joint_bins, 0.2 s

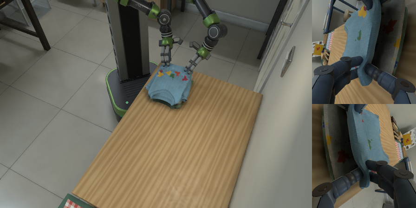R joints -59 7 59 -24 -53 105, 431 63 859, 81 -33 -49, 33 -45 83, 0, tips 0 -7 141, 12 10 145, -12 11 145. L joints 12 10 55 24 -73 -76, 513 150 860, 35 -79 -49, -46 31 -83, 0, tips 0 7 142, 12 -10 145, -12 -10 145. Torso joints 831. Base. Camera 1310 -305 1805, -56 20 -81, 34 94 -1

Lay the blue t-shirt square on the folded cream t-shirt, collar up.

126 131 121 127 132 132 0 128 128 128 128 128 128 128 128 128 130 129 123 127 131 125 0 128 128 128 128 128 128 128 128 128 128 128 128 128
